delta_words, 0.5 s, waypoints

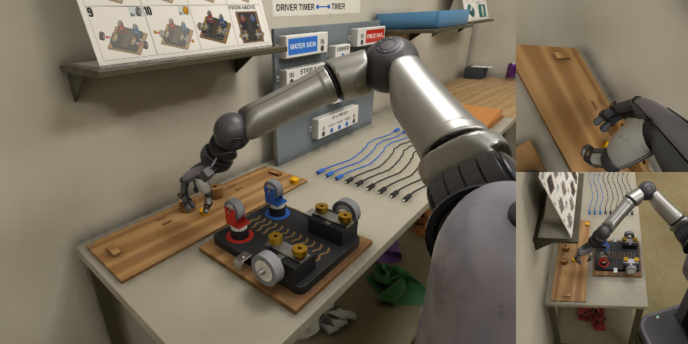R -145 363 651, 0 100 -1, -86 1 51, 29, tips 13 21 103, 20 62 105, 5 63 105, -8 34 54. Base. Camera 426, -2 40 92, 100 5 0

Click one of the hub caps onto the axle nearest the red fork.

R left 6 down 22 away 79 cw 9 tipleft 1 open 4t500496501i500501501m500500501r500500502 B500500500
